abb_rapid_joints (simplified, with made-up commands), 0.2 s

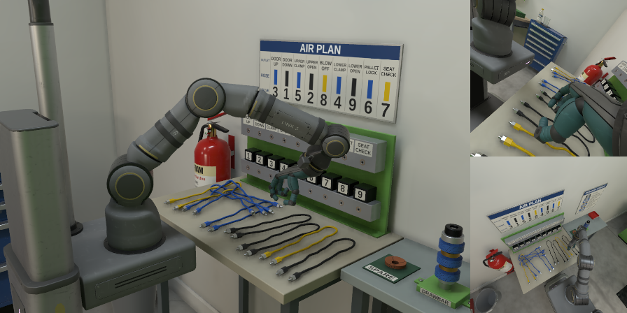R joints 27 37 -14 78 26 103 -128, 374 -179 992, -30 1 -95, 1 100 1, 14, tips 14 20 90, 14 56 91, 5 37 62. Torso joints 554. Base. Camera -360 -957 1426, 58 76 -28, 80 -61 0
MoveAbsJ [27.2,36.9,-13.9,78.5,26.5,102.9,-127.8], v10, fine, tool0;
g_MoveTo 13.7;
Set_thumb [13.9,20.1,90.3];
Set_index [14.4,55.8,91.1];
Set_middle [5.4,36.9,61.8];
Set_torso [553.6];
Set_base [0.0,0.0,0.0];

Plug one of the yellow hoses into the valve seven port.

MoveAbsJ [27.2,45.3,-12.6,76.2,19.5,99.9,-137.0], v300, fine, tool0;
g_MoveTo 10.2;
Set_thumb [13.9,22.2,90.1];
Set_index [14.4,55.5,90.9];
Set_middle [5.4,36.0,62.2];
